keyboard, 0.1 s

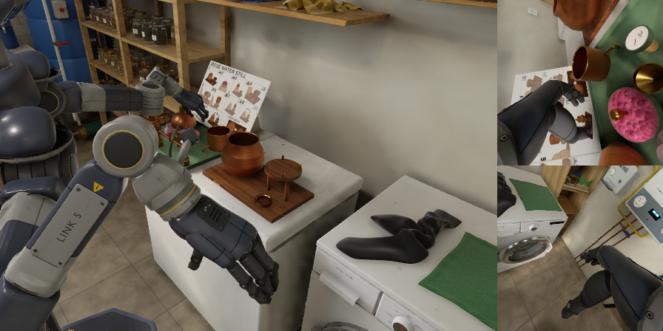R -16 396 340, 4 100 3, 96 -3 -29, 96, tips 15 -12 123, 21 106 124, 4 106 125, -13 107 122, -28 104 102. L -210 610 1384, 24 84 48, -89 0 45, 48, tips 15 -15 124, 24 -78 125, 6 -79 125, -10 -40 66, -21 -39 60. Base. Camera 712, 1 53 85, 100 -2 0

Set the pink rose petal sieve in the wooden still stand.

L> a9 r5 s5
